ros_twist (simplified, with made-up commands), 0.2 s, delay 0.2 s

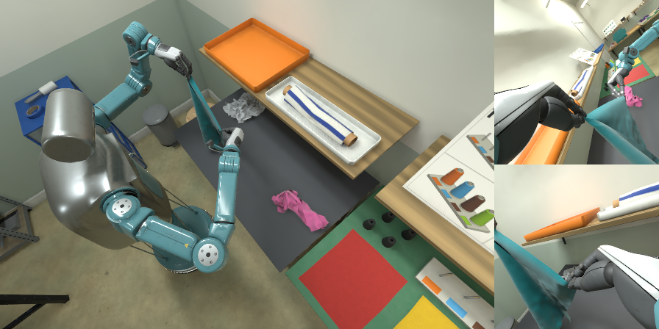R 509 -128 338, -6 88 -47, 100 9 3, 0, tips 15 44 125, 22 49 125, 6 48 126. L 514 79 497, 22 -34 -91, -49 77 -41, 0, tips 14 -45 123, 22 -50 126, 4 -42 122. Base. Camera 307 -707 1073, 21 47 -86, 79 -60 -13

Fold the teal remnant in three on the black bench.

right_twist: {linear: {x: -0.030, y: -0.013, z: 0.099}, angular: {x: -0.47, y: -0.24, z: 0.00}}
right_gripper: {position: 0.000}
right_thumb: {thumb_x: 0.000, thumb_y: 0.000, thumb_z: 0.000}
right_index: {index_x: 0.000, index_y: 0.000, index_z: 0.000}
right_middle: {middle_x: 0.000, middle_y: 0.000, middle_z: 0.000}
left_twist: {linear: {x: -0.024, y: 0.042, z: -0.029}, angular: {x: 0.02, y: 0.14, z: 0.23}}
left_gripper: {position: 0.000}
left_thumb: {thumb_x: 0.000, thumb_y: 0.000, thumb_z: 0.000}
left_index: {index_x: 0.000, index_y: 0.000, index_z: 0.000}
left_middle: {middle_x: 0.000, middle_y: 0.000, middle_z: 0.000}
cmd_vel: {linear: {x: 0.000, y: 0.000}, angular: {z: 0.00}}
